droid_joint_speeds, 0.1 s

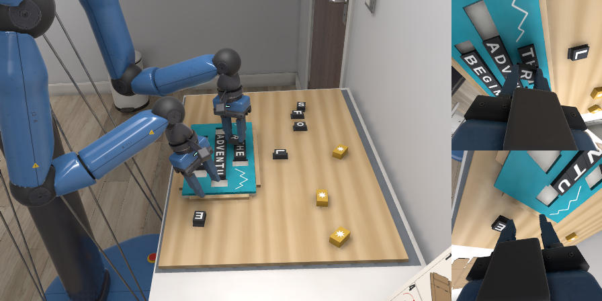R joints -31 -19 126 -11 -92 -109, 347 -107 854, 31 -4 -95, 64 74 18, 49. L joints -17 0 111 3 -107 81, 422 95 860, 5 -7 -100, 89 -45 8, 33. Torso joints 699. Base. Camera 443 -947 1590, -4 80 -60, 100 1 -6

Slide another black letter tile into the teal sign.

[0.22, -0.66, 0.26, -0.28, 0.86, -1.63, 0.48, -0.71, 0.06, -0.09, 0.02, 0.12, 1.51, 0.74, 0.000, 0.000, 0.000, 0.00]
